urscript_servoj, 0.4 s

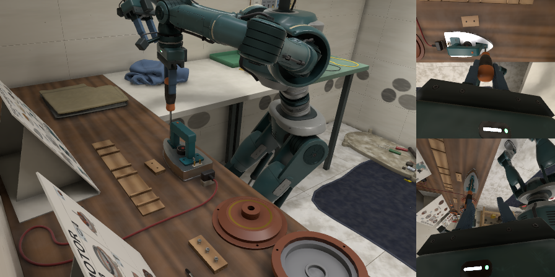R joints 101 13 -72 61 -57 102 95, 475 9 315, -33 44 -83, -60 -78 -17, 50. L joints 116 48 -101 107 -71 93 70, 426 203 218, 1 0 -100, 21 -98 0, 28. Torso joints 353. Base. Camera 494 1134 558, -17 -86 -48, -98 17 4
servoj([1.7606, 0.2267, -1.2589, 1.0634, -0.9911, 1.7856, 1.6575]) # right
rq_move(139) # right
servoj([2.0308, 0.8381, -1.7700, 1.8726, -1.2439, 1.6212, 1.2276]) # left
rq_move(189) # left
set_torso([0.353])
set_base([0.000, 0.000, 0.0000])

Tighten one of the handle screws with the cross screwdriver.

servoj([1.7615, 0.2252, -1.2589, 1.0610, -0.9910, 1.7865, 1.6571]) # right
servoj([1.9733, 0.8485, -1.7039, 1.8817, -1.2697, 1.6559, 0.4030]) # left
rq_move(237) # left
set_base([0.000, 0.000, 0.0003])
